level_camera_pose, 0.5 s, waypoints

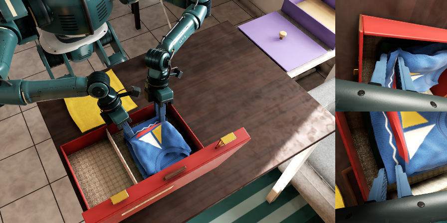R -127 867 551, 32 93 -16, 48 -30 -82, 17. L -25 866 611, 2 94 -34, 48 -30 -82, 16. Base. Camera 924, 0 81 59, 100 0 0
R468717388532593484548470418017 L494716403502594466548470418016 B500500500

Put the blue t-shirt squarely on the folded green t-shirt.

R468716389520598506550495414017 L493716404489599488550495414016
